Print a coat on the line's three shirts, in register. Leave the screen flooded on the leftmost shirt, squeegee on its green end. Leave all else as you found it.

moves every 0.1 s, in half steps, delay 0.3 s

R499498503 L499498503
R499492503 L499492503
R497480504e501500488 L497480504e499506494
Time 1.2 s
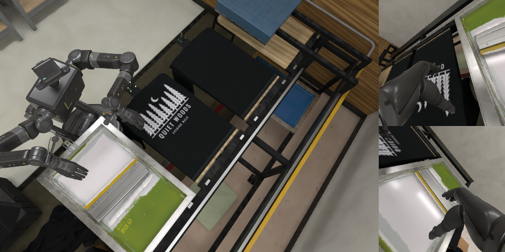C570 R379838305500600500594500467096t515488623i521606624m504606625r487607622l472604602e279805307 L444858375500600500406500533096t515512623i521394624m504394625r487393622l472396602e438823460

R496464505499500498500e501492479 L496462502499500498500e494506492
R496452505e501478479 L496450502e488494490
R497444504e505466484 L497442504e486484491
R499442503e507464487 L497444504e486480491
R501450502e503464489 L499454503e487478493
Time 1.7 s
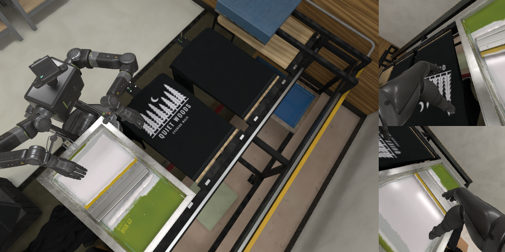C570 R379833305501600500594499467096t515488623i521606624m504606625r487607622l472604602e279804305 L444853375501600500406501533096t515512623i521394624m504394625r487393622l472396602e438824459

R501454502e501462493 L501458502e488476495
R501458502e501464493 L501460502e488476495
R501458502e501464493 L501460502e488476495
R501458502e502462495 L501458502e488476495
R502458504e502462495 L501458502e490476494
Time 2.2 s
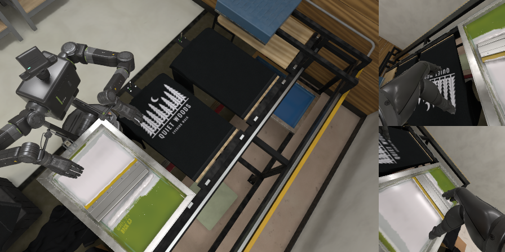C570 R379820305501600500594499467096t515488623i521606624m504606625r487607622l472604602e280794302 L444840375501600500406501533096t515512623i521394624m504394625r487393622l472396602e435819457

R502460504e502462495 L501460502e489478492
R502456504e502460495 L501458502e488480490
R501458502e503462494 L501462502e488484490
R501468502e503470492 L501472502e488492490
R503484501501500502500e504488491 L501486502501500502500e492508488
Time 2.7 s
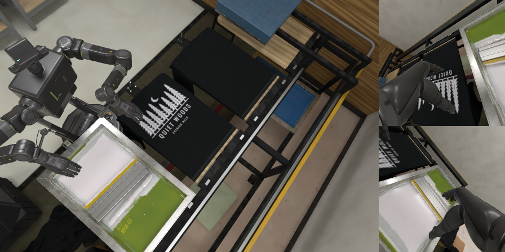C570 R379810305500600500594500467096t515488623i521606624m504606625r487607622l472604602e281784301 L444830375501600500406501533096t515512623i521394624m504394625r487393622l472396602e432812456

Le494514489
R501500502
L499496503
hold
hold
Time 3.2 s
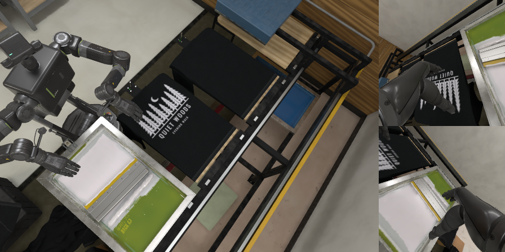C570 R379805304500600501594501467096t515488623i521606624m504606625r487607622l472604602e282778299 L444825375500600501406499533096t515512623i521394624m504394625r487393622l472396602e429812453

B502496494
B508486480
B515474462
B521463447
B524455437
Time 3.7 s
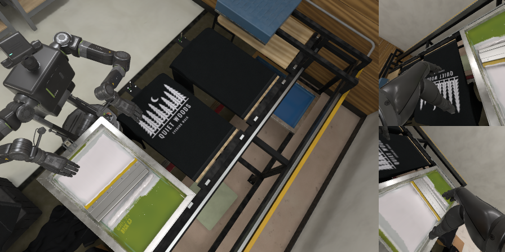C570 R377804303500600500594500465096t515488623i521606624m504606625r487607622l472604602e280778298 L443825372500600500406500535096t515512623i521394624m504394625r487393622l472396602e430812449

B525452432
B524453433
B522458439
B518466451
B513477467
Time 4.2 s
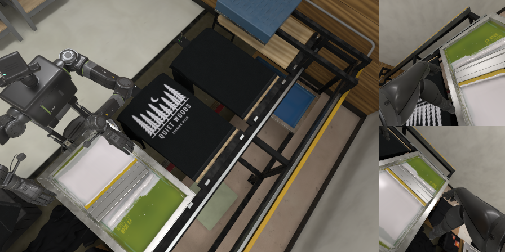C570 R352805267500600501584501446096t515488623i521606624m504606625r487607622l472604602e256778286 L432826320500600501416499554096t515512623i521394624m504394625r487393622l472396602e436812401

B506490486
R505494509498500501500
hold
R501496506
hold
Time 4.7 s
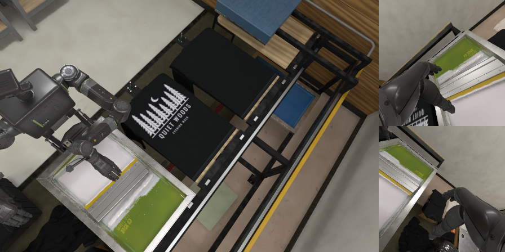C570 R337805255500600501578501437096t515488623i521606624m504606625r487607622l472604602e244777283 L422825299500600501422500563096t515512623i521394624m504394625r487393622l472396602e436812379

hold
hold
R502496504
hold
hold
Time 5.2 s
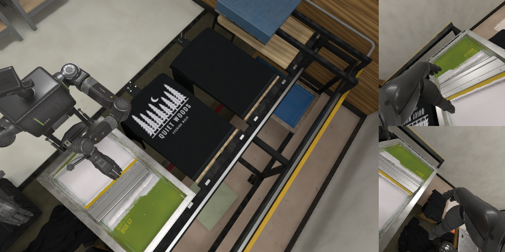C570 R338805255500600501578500437096t515488623i521606624m504606625r487607622l472604602e244778283 L422825300500600501422500563096t515512623i521394624m504394625r487393622l472396602e435812379

hold
R500498500
R499500494502502499500
R497502486503504496500
R496504475505506493500
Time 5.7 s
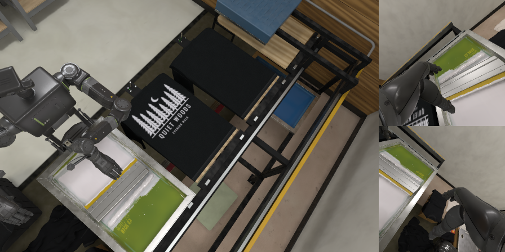C570 R338805256500600500578500437096t515488623i521606624m504606625r487607622l472604602e244778283 L423825300500600500422500563096t515512623i521394624m504394625r487393622l472396602e435812379

R497510463509508491500e501546479
R496518453512512489500e505556475
R498528445514512488500e509570470
R502538438516514487500e516574469
R510548436517514489500e525580465
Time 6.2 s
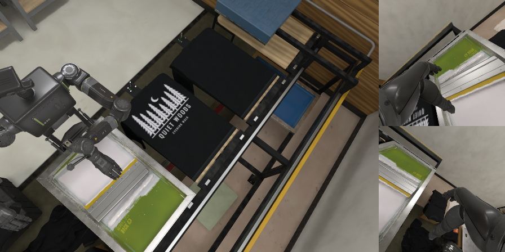C570 R337807248507600507574500433096t515488623i521606624m504606625r487607622l472604602e245786279 L423825300500600500422500563096t515512623i521394624m504394625r487393622l472396602e435812379

R520562438520512492500
R533576442522510495500e551588460
R549586450523508497500e565582460
R566590462522504500500e577576462
R581594474521502505500e593574466
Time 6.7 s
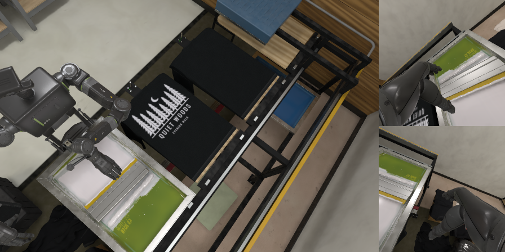C570 R340820233517596521567505426096t515488623i521606624m504606625r487607622l472604602e250803272 L423825300500600500422500563096t515512623i521394624m504394625r487393622l472396602e435812379

R594594490519498510500e603562469
R604590505516494514500e612550473
R612580516513492516500e618536480
R614568529507490519500e620524488
R614556538501488520500e623516495
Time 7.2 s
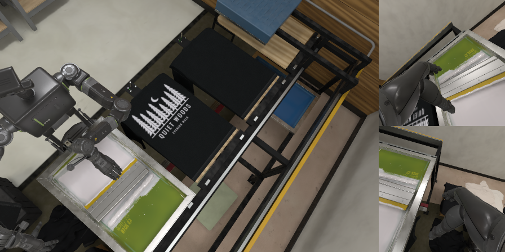C570 R359844226513591540565522428096t515488623i521606624m504606625r487607622l472604602e271822263 L423825300500600501422500563096t515512623i521394624m504394625r487393622l472396602e435812379

R609544545498486522500e620506501
R600530545493486522500e614494506
R590518543489486522500e606486513
R578508543488488520500e596482516
R568504539487488518500e586480518
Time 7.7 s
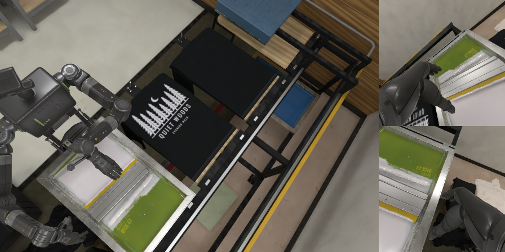C570 R390861235490589544567539437096t515488623i521606624m504606625r487607622l472604602e308828260 L423825300500600501422500563096t515512623i521394624m504394625r487393622l472396602e435812379

R555498532488490515500e571480520
R543494527488492511500e556480516
R532494522488496508500
R521492514492496506500
R512494510
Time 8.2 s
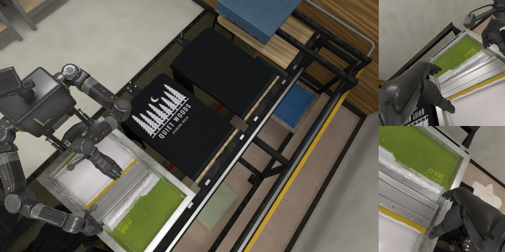C570 R405862242473590534567543439096t515488623i521606624m504606625r487607622l472604602e326824264 L423825300500600500422500563096t515512623i521394624m504394625r487393622l472396602e435812379

hold
hold
hold
hold
hold
R500496504
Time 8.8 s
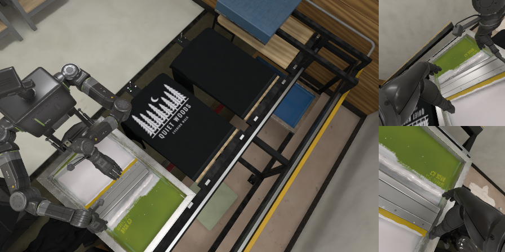C570 R409862244469590529567543439096t515488623i521606624m504606625r487607622l472604602e333821266 L423825300500600501422500563096t515512623i521394624m504394625r487393622l472396602e435812379

R498494505
hold
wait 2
R500504504t500504501i500497501m500496500r500496500l500497502 L499510494505502504500t500497501i500503501m500504500r500504500l500503502e498492496
R500512504t500509501i500491501m500491500r500491500l500493504 L499524480508502512500t500491501i500509501m500509500r500510500l500507504e496482493
R499524503t500511501i500489501m500488500r500488500l500491504 L496548462516504519500t500488501i500511501m500512500r500512500l500509504e487474480
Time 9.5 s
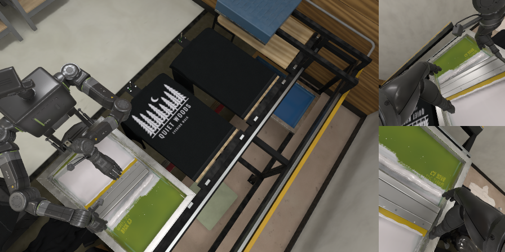C570 R409861245469591529567542439096t515488623i521606624m504606625r487607622l472604602e332821266 L423825300500600501422500563096t515512623i521394624m504394625r487393622l472396602e435812379

R498532501t500513500i500488500m500488500r500488500l501491504 L495566446522506525500t500488500i500512500m500512500r500512500l501509504e474470464
R498538501t500512500i500489500m500488500r500488500l501492503 L496578437525508530500t500489500i500511500m500512500r500512500l501508503e458488450
R499536503t500512500i500489500m500488500r500488500l500491502 L496574437523506531500t500488500i500511500m500512500r500512500l500509502e445488438
R502528504t500513500i500489500m500488500r500488500l500488501 L494560454517506525500t500495500i500501500m500501500r500505500l500506501e451488449
R500518504t500505500i500494500m500493500r500494500l500492500 L497536472510504515500t500485499i500506500m500503500r500504500l500505500e463486463
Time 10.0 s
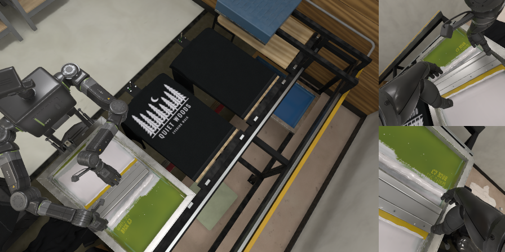C570 R408868245469590529566543439070t515505624i521589626m504590625r488590622l473592608e332824266 L422839289483597517427476564071t515496624i521411626m504410625r488410622l473408608e430807372

R500504504t500509500i500497500m500498500r500496500l500495500 L499514489t500497500i500504500m500505500r500503500l500504500e480494483
Rt500499500i500498500m500498500r500498500 Lt500498500m500505500e492498493
Rt500503500i500496500m500496500r500496500l500497500 Lt500498500i500502500m500501500
R499498503t501510498i500493499m500496499 Lt500501500m500501500r500501500
Rt500501500i500498500m500498500
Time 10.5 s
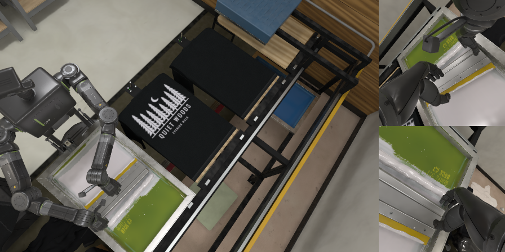C570 R409873245469590529567543439048t515517625i521579626m504579625r488579622l473580609e332827267 L420848282471592527433461563051t515484624i521419626m504418625r488418622l473417609e422805364

Rt500508499i500495500m500497500
Rt499496500i500501500m500500501
R498498501t500497500 L498496505
Rm500501500
L500496504
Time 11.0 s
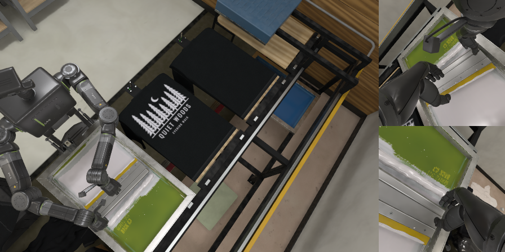C570 R409873245469590529567543439036t515523624i521573625m504574625r488576622l473578609e332827267 L420848282471592526433461563051t515486624i521420626m504420625r488420622l473417609e422804364

hold
hold
R504516507 L503496505
R509534509 L504496507e501490497
R509546509 L506496508e503488501
R505542506 L506496508500498500500e503488505
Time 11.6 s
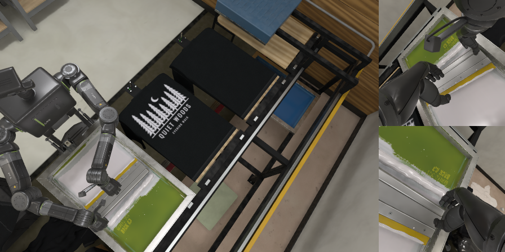C570 R409873245469591529567542439041t515519624i521575625m504575625r488576622l473578609e331827267 L420847282472592526433461563051t515486624i521420626m504420625r488420622l473417609e422804364

R503532505 L505496509e503488501
R499518503 L505494509e503488501
R499508503 Le501494502
hold
hold
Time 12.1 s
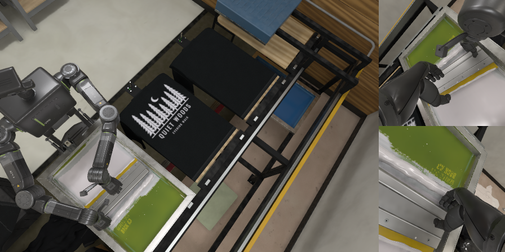C570 R410884246469590529567543439041t515519624i521575625m504575625r488576622l473578609e333831269 L422847284471592526432461562051t515486624i521420626m504420625r488420622l473417609e423802365

Ri500502501
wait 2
Rt500504500i500496500m500495500r500495500l500494500
Ri500495500
Rt500504500i500495500m500495500r500495500l500495500
Rt500499500i500495500m500495500r500495500l500495500
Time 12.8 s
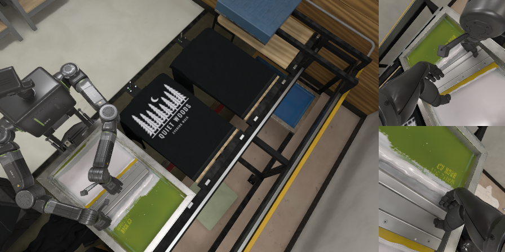C570 R411884246469591529567542439041t515519624i521573625m504575625r488576622l473578609e333831269 L422847284471592526432461562051t515486624i521420626m504420625r488420622l473417609e424801366

Ri500499500m500495500r500495500l500495500
Rt500501500i500498500m500500499r500494500l500494500
R497496504t501516497i500493498m500498499
Rt502529493i500486496m500495498r500496499
Rt503536488i500482494m500491497r500494498
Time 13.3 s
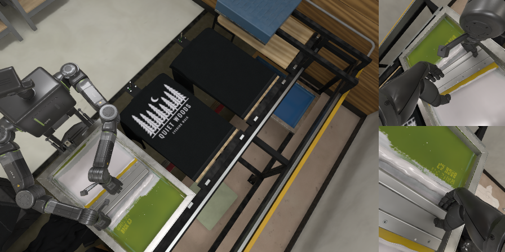C570 R410884246469590529567543439034t515519624i521568626m504568626r488567622l472568609e333831269 L422847284471592526432461562051t515486624i521420626m504420625r488420622l473417609e424801366

Rt503533488r500493498
Rt503531489i499482494m500490497l500498500
Rt502524491i499484495r501496499l500497500
Rt503526491i499483495m500491498l500497500
R497504504t503528490i499482495m501490498l500497500
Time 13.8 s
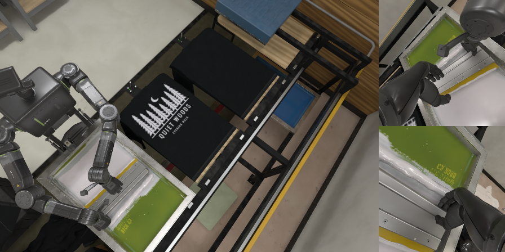C570 R410883245469591529567542439021t515529623i521564625m504565624r487563622l472564609e333831269 L422847284471592526432461562051t515486624i521420626m504420625r488420622l473417609e424801366

Rt503530488i499481494l500497500
R496502505496500497500t503531487i498481493m500490496r500496499
R495498507492500493500
R491490509485500485500t503534486i498479492m500488496
R489478510477500478500r500496499l500499500
R487466514472500472500
R486458516471500470500
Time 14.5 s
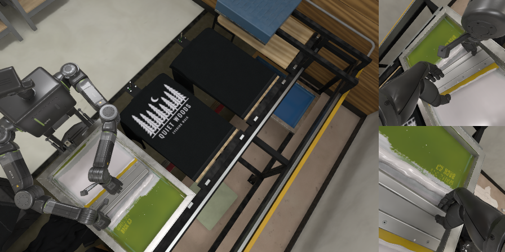C570 R411883245472592527568539438020t515529624i520563625m504564625r488562621l472559609e331831268 L422847284471592526432461562051t515486624i521420626m504420625r488420622l473417609e424801366

R482456518472500467500 L500498504
R480456522472498467500 L500500504
R478458523470498468500
R477460525470500468500e438504494
R474464527472500467500
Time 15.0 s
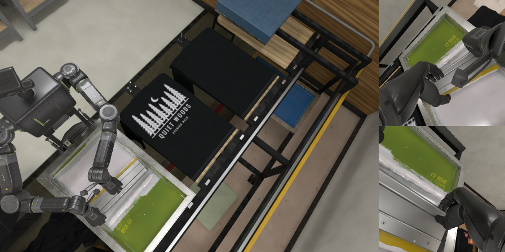C570 R407875248498600502573503432019t515528624i519562625m504562625r487561621l472558609e310835263 L422847284471592526432461562051t515486624i521420626m504420625r488420622l473417609e424801366

R472468528472500467500
R470472529470500468500
R469472532470500468500
R467476533470500468500
R467480533470500468500 L500500504
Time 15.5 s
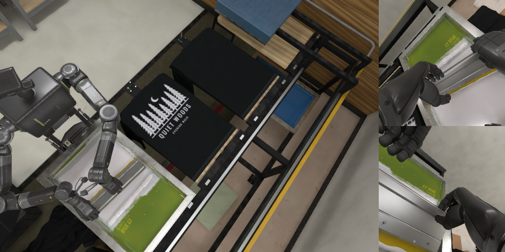C570 R403868252524595479570468436019t515528624i519561625m504562625r487561621l472558609e296837263 L422847284471592526432461562051t515486624i521420626m504420625r488420622l473417609e424801366

R466486534470500468500 L498506505
R466490534470500468500e456522520 L495516507
R469496532472500472500e465520520 L493528508
R475500526476500476500e475520517 L491536509
R484502517485500485500 L493532508
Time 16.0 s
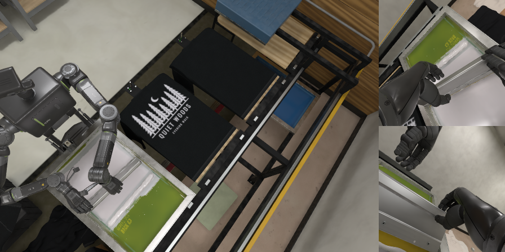C570 R394861260551573454554432450019t515528624i519561625m504562625r487561621l472558609e281844268 L422848284471592526432461562051t515486624i521420626m504420625r488420622l473417609e425802366

R493502508 L497518506
R499502503497500499500r501496499
hold
hold
hold
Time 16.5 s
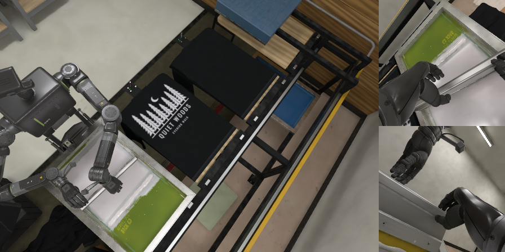C570 R390860264561558445542418461019t515528624i519562625m504562625r487561621l472558609e277847270 L421855285471592526432461562051t515486624i521420626m504420625r488420622l473417609e426806367

L490540512t500495500i500505500m500505500r500505500l500506500
L480582522
L474606527i500506500m500505500r500505500l500505500e513552516
L475594526t500496500i500506500m500505500r500505500l500505500
L482568521t500496500i500506500m500505500r500505500l500505500
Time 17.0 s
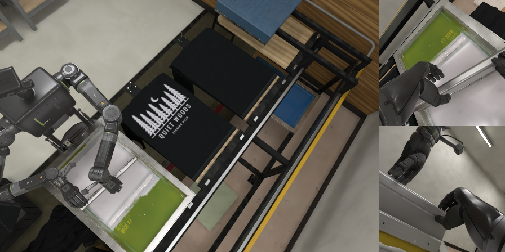C570 R390860264561557445542418461019t515528624i519562625m504562625r488561622l472558609e277847270 L419860286471592526432461562046t515484624i521423626m504422625r488422622l472421609e426807368

L489538513t500496500i500506500m500505500r500505500l500505500
L497516506t500501500i500506500m500505500r500505500l500505500
Li500506500m500505500r500505500l500505500
Li500506500m500505500r500505500l500505500
Li500501500m500505500r500505500l500505500
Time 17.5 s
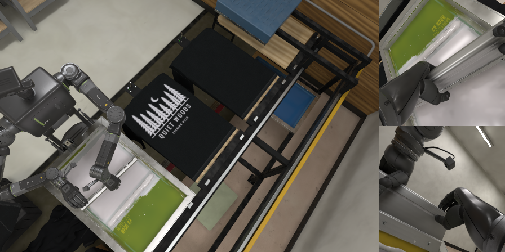C570 R390860264561557445542418461019t515529624i519562625m504562626r488562622l472558609e277847270 L415877291472593525432462563032t515479624i521433626m504431625r488431622l472430609e429818372

Lm500505500r500505500l501505500
Lt500491499i500507498m500501499r500501500l501506500
Ri501479492m501489495r500495498 Lt502477495i500514496m500504498r500503499
Lt503467490i499519493m500508496r500506498
Lt503471490i499520492m500510496r500507498
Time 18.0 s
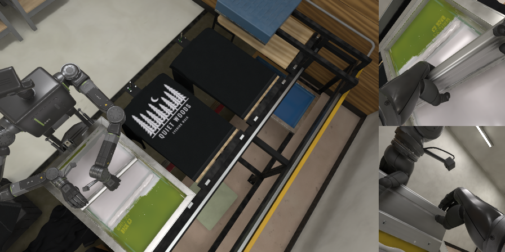C570 R390860264561557445542418461019t515529624i519562625m504562626r488562622l472558609e277847270 L415878290473593525432463563030t515481624i521436626m504436626r488436622l472437609e429818372

hold
Li499520492r501507498
hold
R499496503500500500500
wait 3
R499496503500500500500
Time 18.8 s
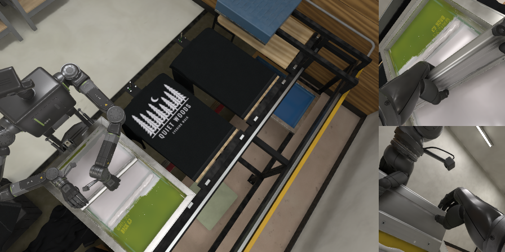C570 R390860264561558445542418461019t516528624i520562626m504562625r488561621l472558609e277847270 L415878290473593526432463564020t515473624i522438625m504437625r488437622l472440609e429818372

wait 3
Rt504533487i500481493m500490496
R499498503t502516495i500491497m500495498r500498499
Rt499500500i499500500m501500500r500501500
Rt500499500i500501500m500501500l500501500
Rt500498500i500502500m500502500r500502500l500502500
Rt500498500i500502500m500502500r500503500l500503500
Rt500496500i500503500m500503500r500504500l500504500
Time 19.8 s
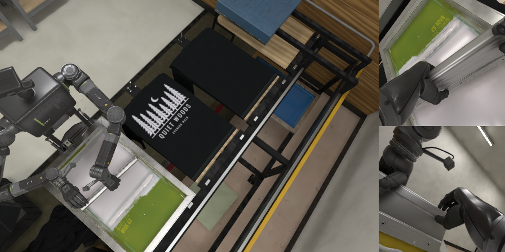C570 R390860264561558446542419461020t516527624i520562626m504563626r488562621l472558609e277846270 L415878291472593526433462563020t516474624i522439625m504438625r488438622l472440609e429818372

Rt500493500i500508500m500508500r500509500l501510500
Rt500491500i501511500m500511500r500511500l500514501
Rr500509500l500512500
Rt499497500r500505500l500509500
Lt502472489m501507496r501507497
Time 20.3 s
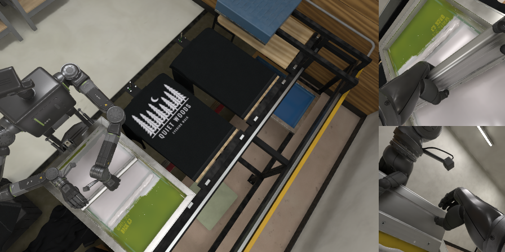C570 R390860264561558446542418461029t516523624i520567626m504567626r488567621l472564609e277847270 L415878291472592526433461563020t516474624i522439625m504438625r488438622l472441609e429818372

hold
hold
hold
R495498494498504501500
R483500480497512499500
R468498456497522499500
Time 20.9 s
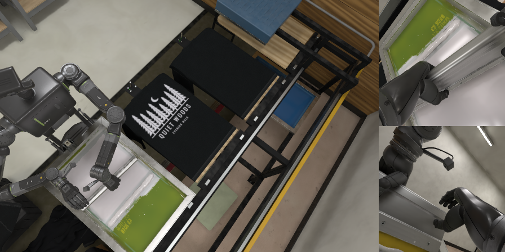C570 R390860264561558446542418461044t515517624i521576626m504576626r487577621l472579610e277847270 L415878291472592527433461563020t516474623i522439625m505438624r488438621l472441609e428818372

R454494434500530500500
R449482418500532500500 L501494502
R452468412500530500500e482464487 L507478496496498497500m500506498
R463458411500526500500e485458483 L529466478488498486500
R467450411498522501500 L560458455477498473500
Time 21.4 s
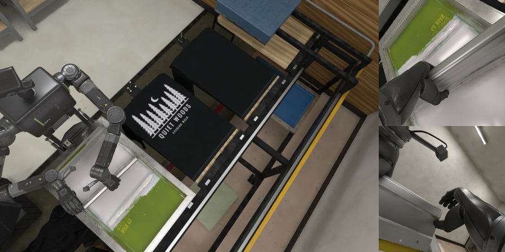C570 R384860255553557437537418456045t515516624i521576626m504576626r488577621l472579610e275846271 L415878291472592527433461563020t516474623i522439625m505438624r488438621l472441609e428818372

R475454425498518501500 L583460439468498465500
R481466447500514500500 L594470433464498460500
R489478470500508500500 L597482430463498458500
R494488489 L594492429465498458500
L578502442470500464500
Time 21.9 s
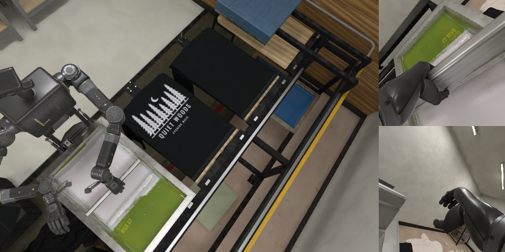C570 R373850230537557427526418449044t515517624i521576626m504576626r488577621l472579610e270836267 L429872280489599511427485566020t516474623i522439625m504438624r488439621l473441609e428814370

L555510458478500475500
L534518478488500486500t500471490r500505498
L513524491495500494500
L503518501
hold
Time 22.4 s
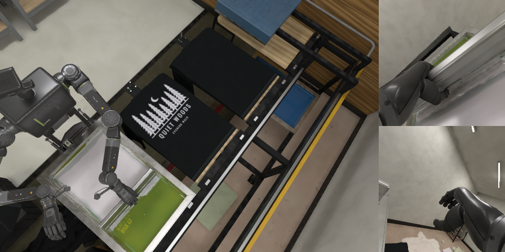C570 R372848227535558426525418448044t515517624i521576626m504576626r488577621l472579610e270835267 L449873265516598487427520565020t517474623i522439625m504438624r488439621l473441609e423818366

R499498503
hold
hold
hold
hold
